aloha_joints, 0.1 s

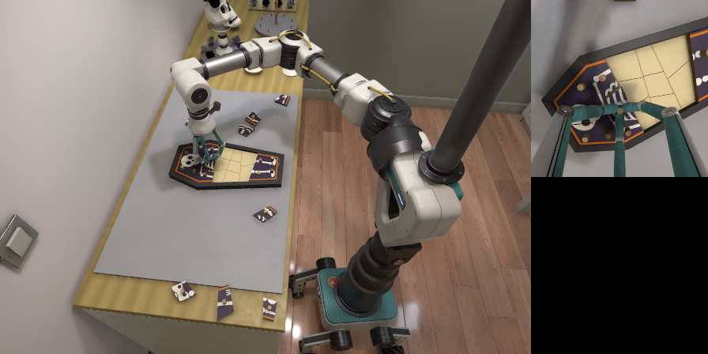R joints 97 63 -88 92 -89 94 94, 545 -333 59, 0 0 -100, -42 91 0, 5, tips 0 -8 197, 8 6 198, -7 5 198. Torso joints 289. Base. Camera 404 399 920, -4 -59 -80, -100 7 -1
[1.696, 1.100, -1.529, 1.608, -1.554, 1.648, 1.647, 0.03, 0.000, -0.008, 0.197, 0.008, 0.006, 0.198, -0.007, 0.005, 0.198, 0.289, 0.000, 0.000, 0.000]

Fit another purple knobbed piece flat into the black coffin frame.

[1.696, 1.102, -1.529, 1.610, -1.555, 1.646, 1.645, 0.24, 0.000, 0.017, 0.186, -0.029, -0.016, 0.176, 0.030, -0.014, 0.177, 0.289, 0.000, 0.000, 0.000]
